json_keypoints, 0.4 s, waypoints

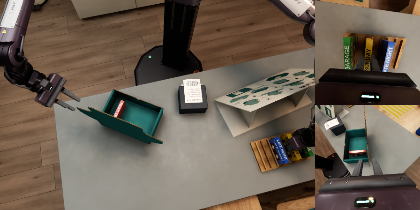R 614 -179 231, 0 67 -74, 100 0 0, 28. L 413 677 68, 7 5 -100, 60 -80 0, 16. Base. Camera 772 216 1075, -30 -12 -95, -37 93 0
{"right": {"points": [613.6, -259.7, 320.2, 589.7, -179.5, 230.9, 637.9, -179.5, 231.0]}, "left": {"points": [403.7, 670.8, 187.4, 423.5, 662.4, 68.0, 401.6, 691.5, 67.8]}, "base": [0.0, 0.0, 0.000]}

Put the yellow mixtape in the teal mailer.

{"right": {"points": [613.3, -259.8, 320.4, 589.4, -179.6, 231.1, 637.6, -179.6, 231.2]}, "left": {"points": [408.4, 664.5, 262.9, 426.2, 659.2, 143.4, 408.3, 682.7, 143.3]}, "base": [0.1, -0.2, 0.000]}
